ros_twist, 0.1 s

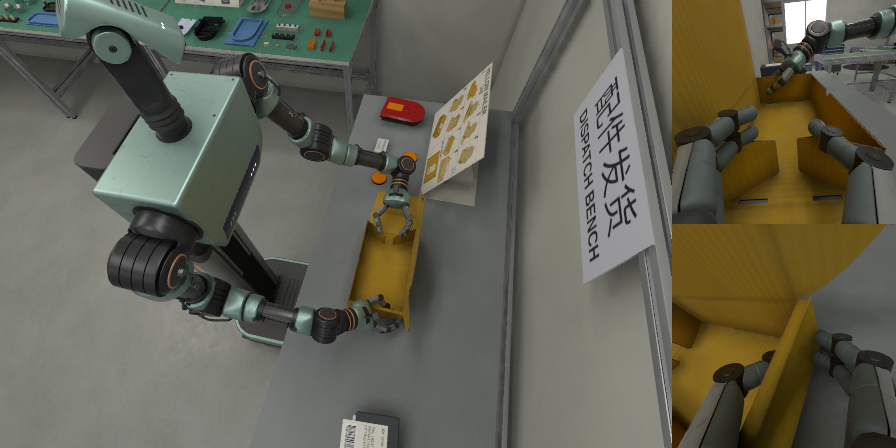R 501 -99 45, 69 48 -54, 37 -88 -30, 14, tips 0 7 135, 12 38 148, -12 37 146. L 463 136 88, -3 -99 -11, -99 4 -13, 52, tips 0 34 145, 12 -35 147, -12 -35 147. Base. Camera 484 -371 1076, -18 44 -88, 97 22 -9

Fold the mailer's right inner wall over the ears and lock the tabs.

right_twist: {linear: {x: -0.013, y: 0.005, z: -0.056}, angular: {x: 0.00, y: 0.00, z: 0.00}}
right_gripper: {position: 0.000}
right_thumb: {thumb_x: 0.000, thumb_y: 0.000, thumb_z: 0.000}
right_index: {index_x: 0.000, index_y: 0.000, index_z: 0.000}
right_middle: {middle_x: 0.000, middle_y: 0.000, middle_z: 0.000}
left_twist: {linear: {x: -0.007, y: 0.000, z: 0.004}, angular: {x: 0.00, y: 0.00, z: 0.00}}
left_gripper: {position: 0.054}
left_thumb: {thumb_x: 0.000, thumb_y: 0.000, thumb_z: 0.000}
left_index: {index_x: 0.000, index_y: 0.000, index_z: 0.000}
left_middle: {middle_x: 0.000, middle_y: 0.000, middle_z: 0.000}
cmd_vel: {linear: {x: 0.000, y: 0.000}, angular: {z: 0.00}}
